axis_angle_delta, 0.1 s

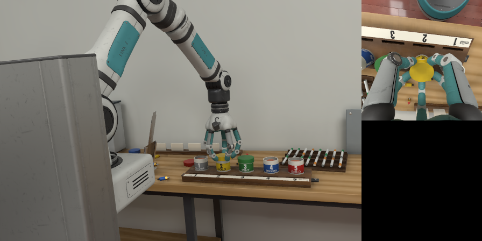R 556 -167 71, -5 0 -100, 73 68 -4, 49, tips 0 -31 146, 30 -9 146, 19 27 146, -19 27 146, -31 -9 146. Base. Camera -591 -510 427, 91 38 -18, 37 -92 -9

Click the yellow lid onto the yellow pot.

position: 0.1 0.0 -0.2; rotation: 0.10 -0.99 -0.01 2.7; gripper: 3.4; thumb: 0.0 1.4 -0.7; index: -1.9 0.6 -0.8; middle: -1.4 -1.6 -0.9; ring: 1.4 -1.8 -1.0; little: 2.0 0.7 -1.0
base: 0.0 0.0 0.0
